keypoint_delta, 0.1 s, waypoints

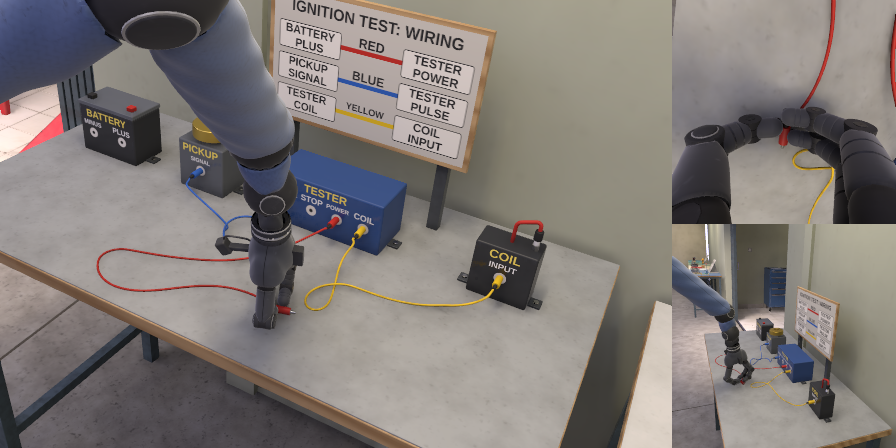R -44 773 906, 3 99 17, 13 -17 98, 1, tips 0 -13 156, 15 6 155, -15 15 160. Base. Camera 778, 4 55 84, 100 -8 0

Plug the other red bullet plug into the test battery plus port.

R500482500501500505500502496t500512495i500495500m500484493 B500500500
